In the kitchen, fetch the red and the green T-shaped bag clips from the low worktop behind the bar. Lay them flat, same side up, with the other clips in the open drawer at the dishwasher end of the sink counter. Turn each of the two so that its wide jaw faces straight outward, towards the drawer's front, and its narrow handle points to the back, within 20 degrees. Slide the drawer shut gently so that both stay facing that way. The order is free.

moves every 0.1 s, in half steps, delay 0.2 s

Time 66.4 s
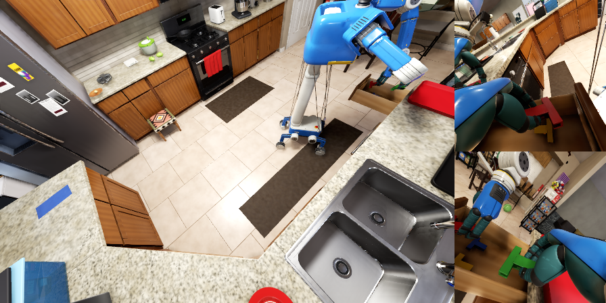C556 R802724510512599508588486545019t516530623i521564625m504563624e721643444 L790741550480598506542503591016t515469624i521437625m504438624e804630614

R504508506499486502500 L496514501509538505500t501495499
L493542502507528504500
L492576506504516501500e484578490
R501502498t502509498m500498500 L490602511502506501500t501493499e480600504
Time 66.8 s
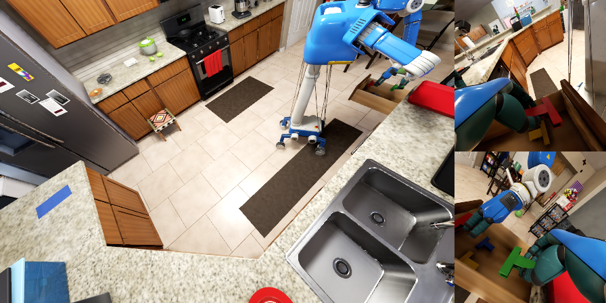C556 R804726513509599508582488557019t515530624i521564625m504563624e729637447 L789743551480597515562501578016t515469624i521437625m504438624e802632603

L490612511t501492498i500506498e471608505
L490606509t501491498i500507498e465606505
L491592508e461598510
L492572504t501491498i500508498m500502500e463580511
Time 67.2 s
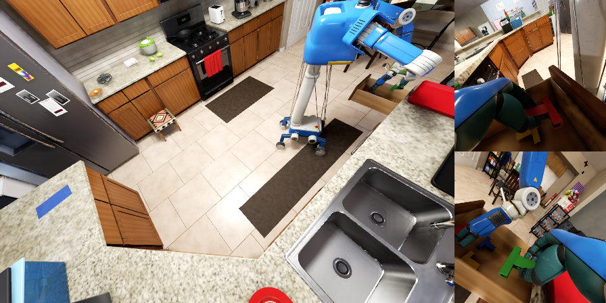C556 R804726513509599508580488558019t515530624i521564625m504563624e730637447 L788757553480596520570500571016t515469624i521437625m504439624e798650601

L495556503e467564510
L497542501e475546506
L497530501t501493498m500501499e482532504
L500516500t501494498i499506498
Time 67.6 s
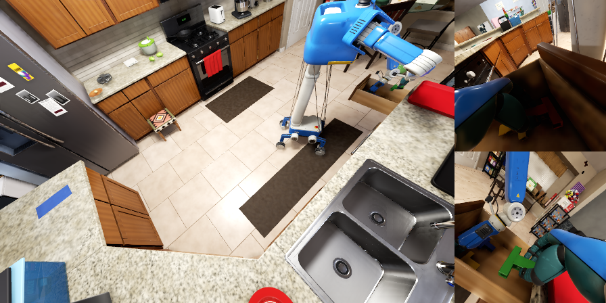C556 R804726513509599508580488558018t515530624i521564625m504562625e730637447 L786775555480596520570500571016t515468624i521437625m504439625e790666602

hold
hold
L501502496
hold
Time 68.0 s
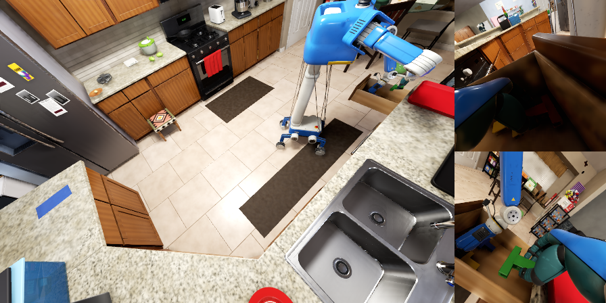C556 R804726513509599508580488558018t515530624i521564625m504562625e730637447 L785779555480596520570500571016t515469624i521437625m504439624e787671602

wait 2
R503502497
R504504495 L504504495
R504506493
L504504495
hold
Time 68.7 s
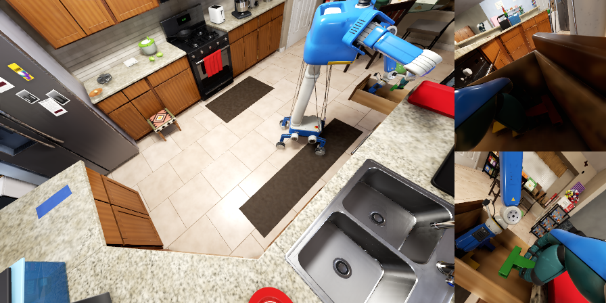C556 R804726513509599508580488558018t515530624i521564625m504562625e730637447 L785779555480596520570500571016t515469624i521438625m504439624e787671602

hold
L501502498
Lt500495499i500505499
Lt500498500i500502500
Lt500501500i500499500m500499500
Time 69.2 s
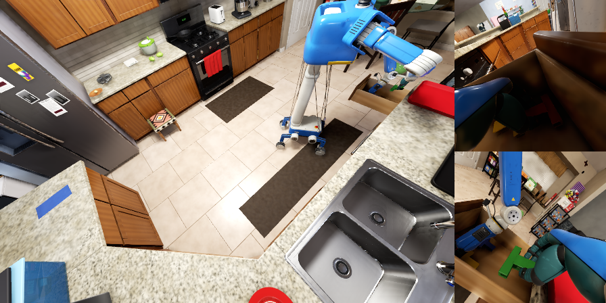C556 R804727513509599508580488558018t515530624i521564625m504562625e730637447 L786779555480596520570500571016t515469624i521438625m504439624e786672601

Lt500503500i500497500m500497500
Lt501505500i500495500m500494500
Lt501509500i500491500m500490501
Lt501507500i500493500
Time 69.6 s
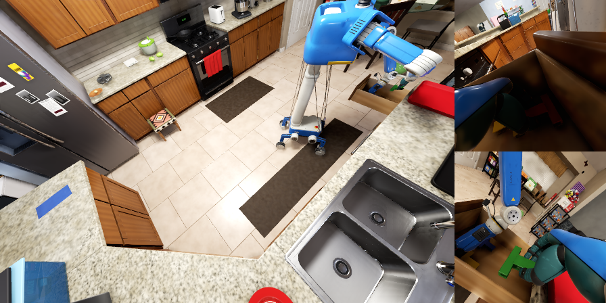C556 R804727513509599508580488558018t515530624i521564625m504562625e730637447 L786780555480596520570500571018t514470624i521436626m504438624e786672601

hold
Lt500501500
hold
hold
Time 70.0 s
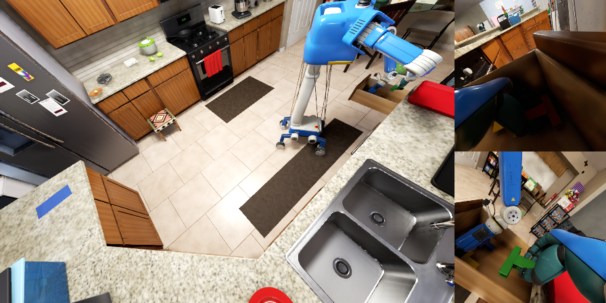C556 R804727513509599508580488558018t515530624i521564625m504562625e730637447 L786780555480596520570500571036t515479624i521428625m504428625e786672601

hold
L503498499
L504476495
L507446492
L511416487
L513396487
L511384485
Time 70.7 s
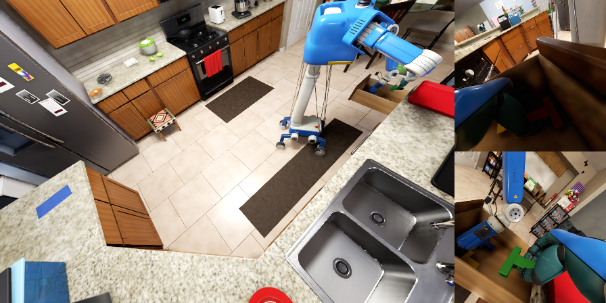C556 R804727513509599508580488558018t515530624i521564625m504562625e730637447 L786777554480596520570500571036t515479624i521428625m504428625e790667603

L511384487
L508400490499492497500
R500502500 L505418497497482491500
R501506515503498505500 L497438509494472487500
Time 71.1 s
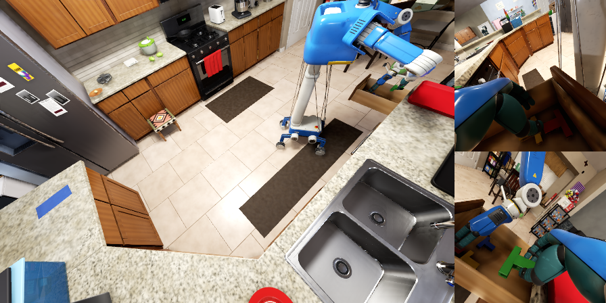C556 R804727513509599508580488558018t515530624i521564625m504562625e730637447 L788756552481596519570500571036t515479624i521428625m504428625e800647607

R502512537506498508500 L490452522492466485500
R507516561509498511500 L482464534492462485500
R508520583510500514500e556524540 L480474540492462485500
R509520598511498516500e566522549 L478480541490464486500
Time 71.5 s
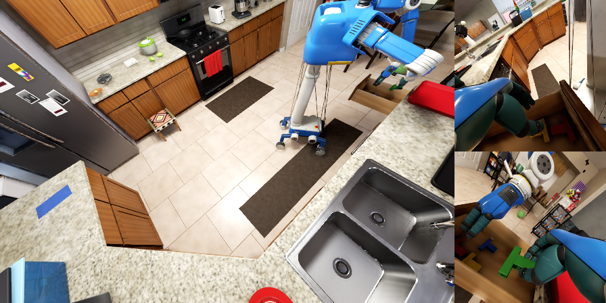C556 R804728515507599509580489559018t515530624i521564625m504562625e733637449 L788741552485598514560497580036t515479624i521428625m504428625e805630616

R508520608515498520500 L475484542487464487500
R509522613515498520500 L475490544487462487500
R509526611515498520500 L475494544489462488500
R507536604515498520500 L475496544489462488500
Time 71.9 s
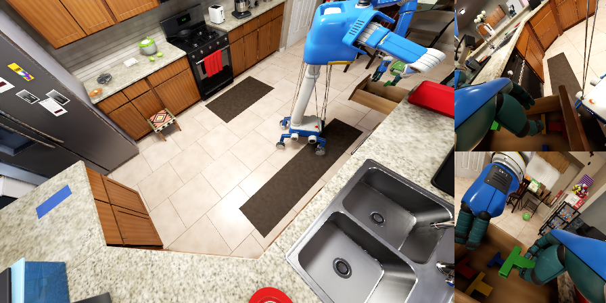C556 R805732535495598517581494559018t515530624i521564625m504562625e744641458 L784735561494600504534498594036t515479624i521428625m504428625e805621627

R504546594515498518500 L473498544487464489500
R502550568512500515500 L474502546484464490500
R499554540508500509500e514548547 L474504546484462490500
R496574520505500504500 L474506546484462492500
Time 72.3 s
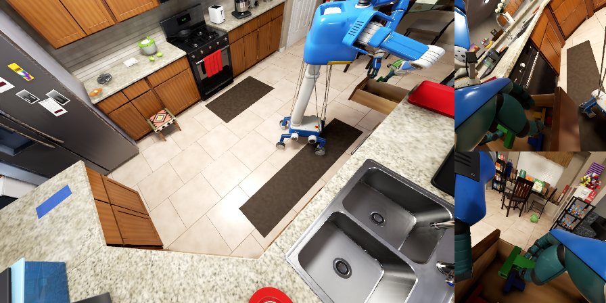C556 R805738557482595526580499560018t515530624i521564625m504562625e756646472 L779734570502600495509504599036t515479624i521428625m504428625e803622641

R489598513 L471508541484462492500e452562600
R489606513 L473514542484464492500e444566591
R490602511 L474516540481464494500e441564581
R492594510 L476520540480464496500
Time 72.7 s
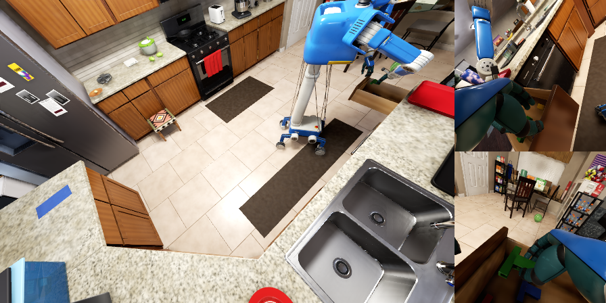C556 R803752564477593530580501560018t515530624i521564625m504562625e757658480 L774735579510598486484515598036t515479624i521428625m504428625e796633659

R495586509 L476524540479464495500
R496572507 L477532537478464497500
R496556505 L481538532478464497500
R497542503 L486548523479468499500e454564516
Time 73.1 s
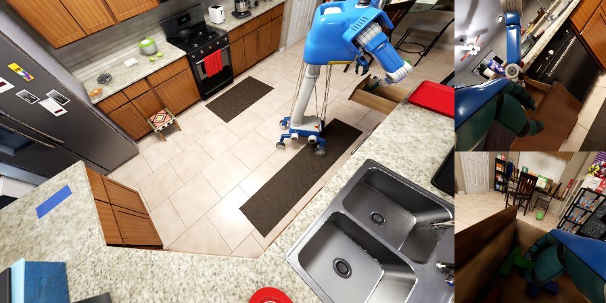C556 R801768566477593530580500560018t515530624i521564625m504562625e749676489 L769738586517596478465527590036t515479624i521428625m504428625e785646673

R499532502 L491558514482472498500
R501520498 L497572503487482500500
L499580497
L501572496500498500500e488544479
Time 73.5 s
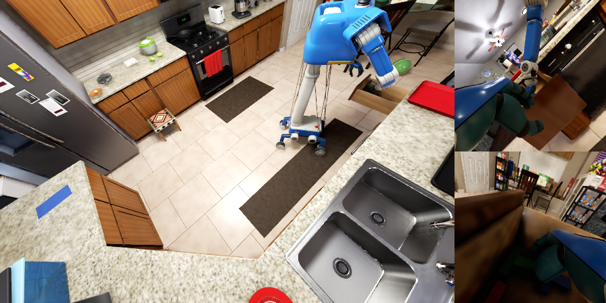C556 R800779568477593530580500560018t515530624i521564625m504562625e743685495 L766747593526591469445541573036t515479624i521428625m504428625e776659677

L501552498e493530483
L501530498
hold
hold
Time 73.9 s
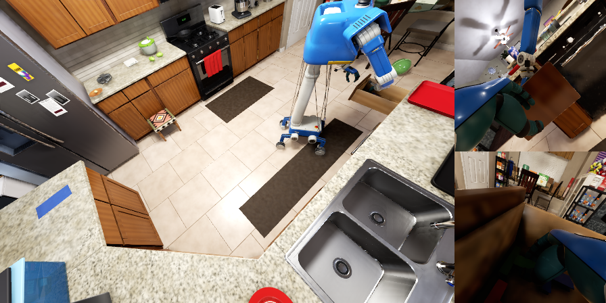C556 R800780568478593530580500560018t515530624i521564625m504562625e743685496 L766760593527590467442543569036t515479624i521428625m504428625e773669672

hold
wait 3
L503498499
hold
L501500498
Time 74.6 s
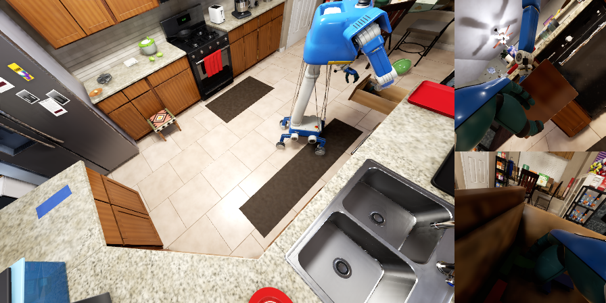C556 R800780568478593530580500560018t515530624i521564625m504562625e743685496 L766762593527591467442542570036t515479624i521428625m504428625e773670672

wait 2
Rt501505499i500496499
Rt500501500i500499500m500499500
Rt500498500i500502500m500502500
Rt500496500i500504500m500505500
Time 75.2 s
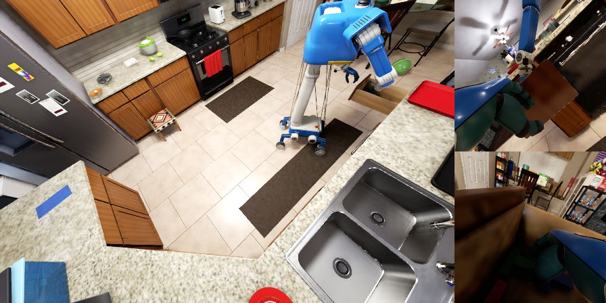C556 R800780568478593530580500560019t515530624i521564625m504562625e743685496 L766762593527591467442542570036t515479624i521428625m504428625e773670672

Rt500493500i500508500m500510500
Rt500493500
Rt500496500i500504500
hold
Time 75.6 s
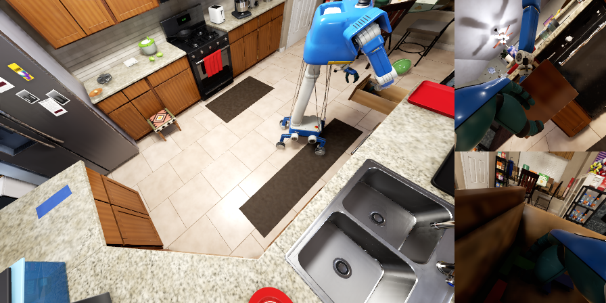C556 R800780568478593530580500560027t515526624i521568625m504567625e743685496 L766762593527591467442542570036t515479624i521428625m504428625e773670672

hold
R499502496
R500492494 L499500491
R505468491 L495500477
R510442489e544440464 L491500463
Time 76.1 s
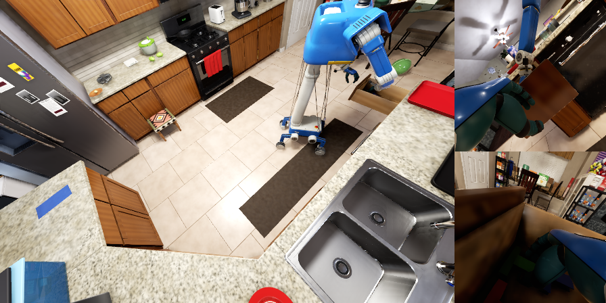C556 R800780568478593530580500560036t515521624i521572625m504572625e743685496 L766762593527591467442542570036t515479624i521428625m504428625e773670672

R513426487 L491500459
R513418485 L492500468
R514410484501500503500 L496500482
R513404481e547398467
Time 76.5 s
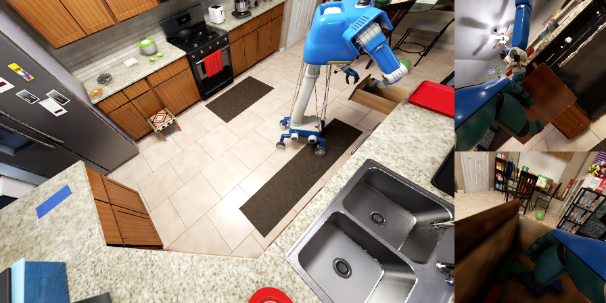C556 R801770566478593530580500560036t515521624i521572625m504572625e749676488 L764762587527591467442543570036t515479624i521428625m504428625e773673669

R513400481e539400471
R511410485500500500500e527414475
R506430487499500496500
R504444489498500493500
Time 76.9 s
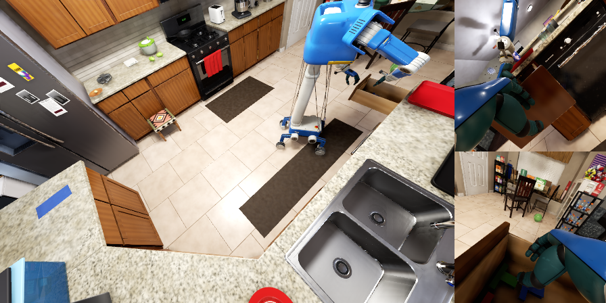C556 R804752563478593530580500559036t515521624i521572625m504572625e757657481 L763762585527591468442542570036t515479624i521428625m504428625e772674668

R502444488499502491500
R499432485497502489500
R496416480497502484500
R495400477496502480500
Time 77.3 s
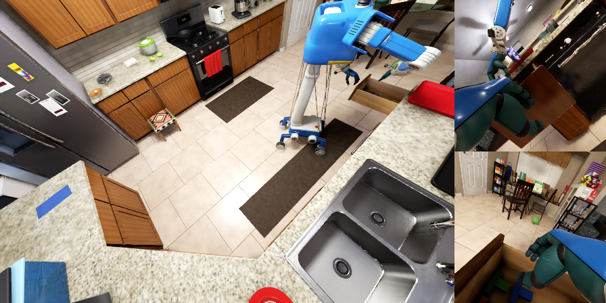C556 R805739561482594529581497559036t515521624i521572625m504572625e756649474 L763762585527591467442542570036t515479624i521428625m504428625e772674668

R491394476497502478500
R489396477496502480500
R490408480496502482500e477470469
R493424483496502486500e484472478
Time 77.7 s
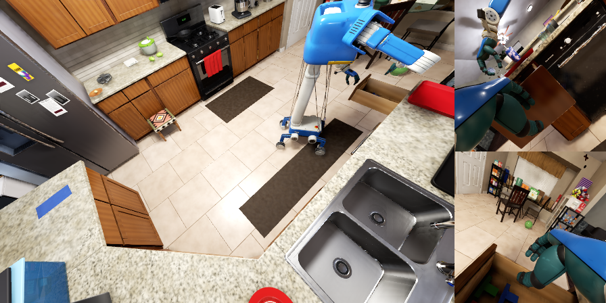C556 R804723558493596527581490558036t515521624i521572625m504572625e747647462 L763762585527591467442542570036t515479624i521428625m504428625e772674668

R498444487499502489500e492476487
R499466491500500494500e497486495
R500486494
hold
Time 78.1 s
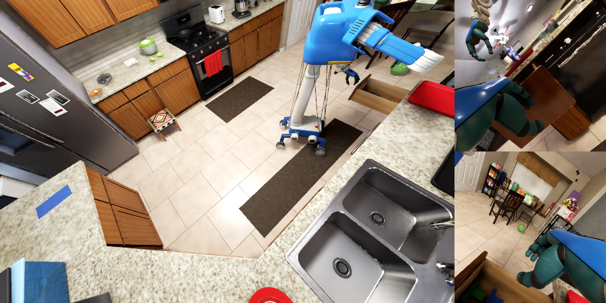C556 R802705555505597524580481557036t515521624i521572625m504572625e742641456 L763762585527591467442543570036t515479624i521428625m504428625e772674668

hold
L511500487
L521500475
L534502456e518502477
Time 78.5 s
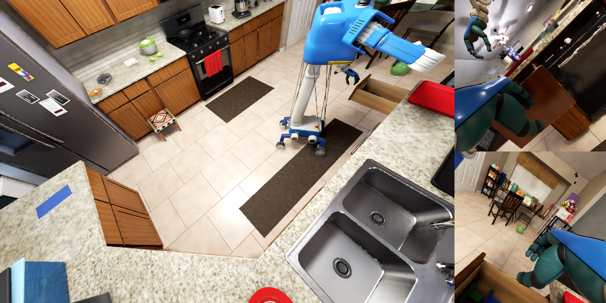C556 R802702554507597524579480557036t515521624i521572625m504572625e742640455 L763762585527591467442542570036t515479624i521428625m504428625e772674668

L544502445498500499500e522504467
L551502437497498497500e521506463
L556502432495498496500e519506462
L557502431495500496500m499497501
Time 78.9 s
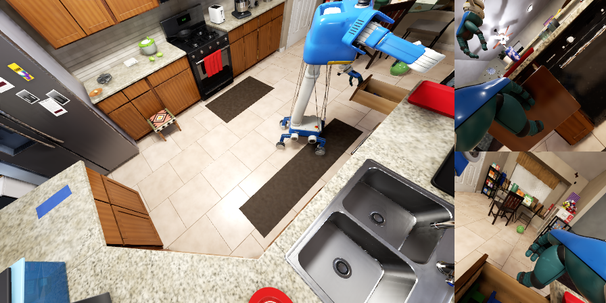C556 R802702554507597524579480557036t515521624i521572625m504572625e742640456 L769762579527590467442543569035t515479624i521428625m505430625e775675664

L559502431495500496500m499496501
L559502431496500494500m499495501
L557502431494500494500e515508456
L557502431493500496500m500494501e515506454
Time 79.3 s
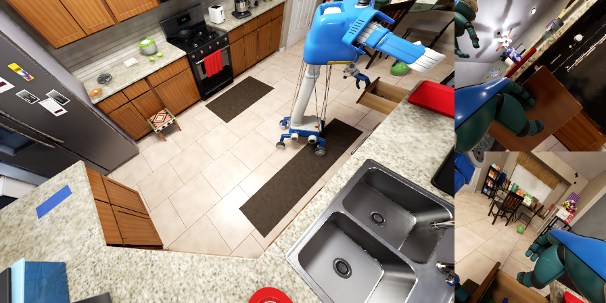C556 R802702554507597524579480557036t515521624i521572625m504572625e742640456 L779762567530588464443547567035t515479624i521428625m504431625e779677656

L557502431493500496500e513506454
L556502432495500496500m500493501e508506456
L555500432496500494500e506506456
L554502434496500494500e505508453
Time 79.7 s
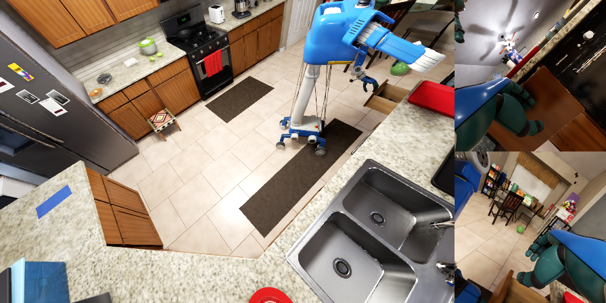C556 R802702554507597524579480557036t515521624i521572625m504572625e742640456 L791763552534585460445553565035t515479624i521428625m504430625e781679646

L555502432493500496500m500494501e504508451
L555502432493500496500e502508450
L555502432493500496500e499508447
L555504432496500494500e498508444
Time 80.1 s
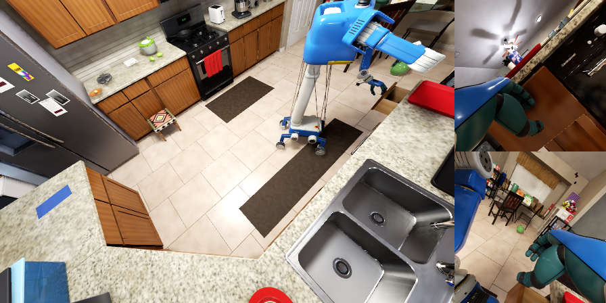C556 R802702554507597524579480557036t515521624i521572625m504572625e742640456 L801763541536583457447556563036t515479624i521428625m504428625e782681636

L554504434496500494500e494506441
L554502434496500494500
L553502436495500496500
L547502442495500496500
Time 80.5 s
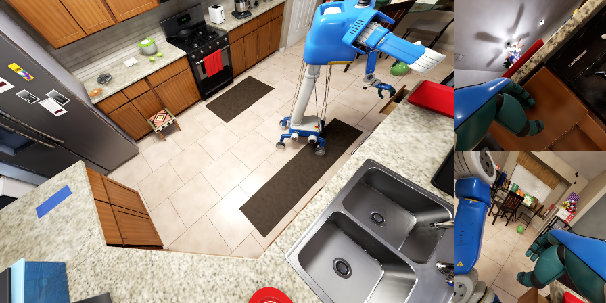C556 R802702554507597524579480557036t515521624i521572625m504572625e742640456 L813763527540579453449561560036t515479624i521428625m504427625e782683624

L540502450497500497500
L530502460497500497500m499497501
L525504468
L518504479
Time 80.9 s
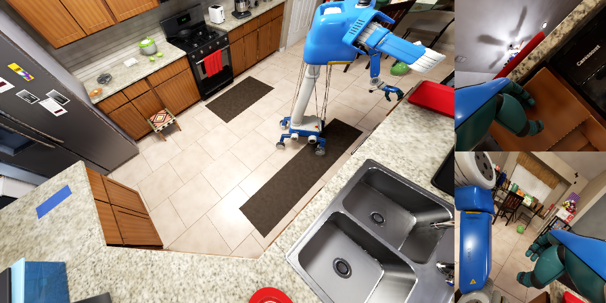C556 R802702554507597524579480557036t515521624i521572625m504572625e742640456 L821763517542576450451565558037t515479624i521428625m504426625e779684612

L514502484500500500500m500498500
Lm500499500
hold
L503502497500500500500m500499500
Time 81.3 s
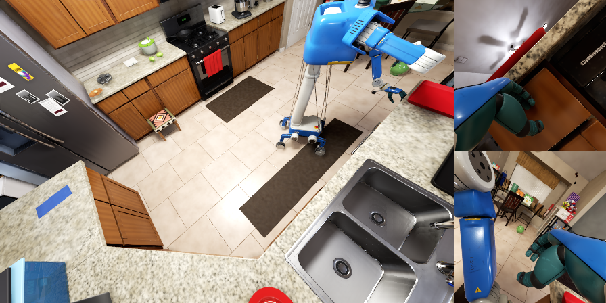C556 R802702554507597524579480557036t515521624i521572625m504572625e742640456 L825763513542575450451566558037t515479624i521428625m504426626e776684605

hold
hold
hold
L504504495m501499500
L504504493
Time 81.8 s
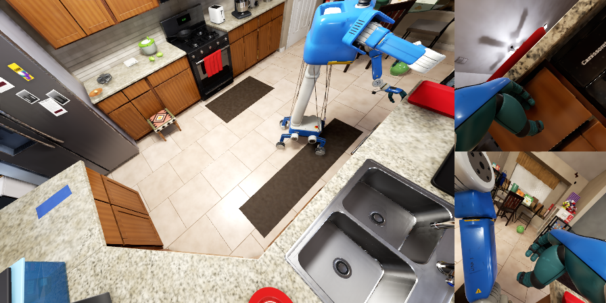C556 R802702554507597524579480557036t515521624i521572625m504572625e742640456 L825763513542575449452566558036t515479624i521428625m504427625e776684604

L504504493
L504504493
L505504491
L505504491
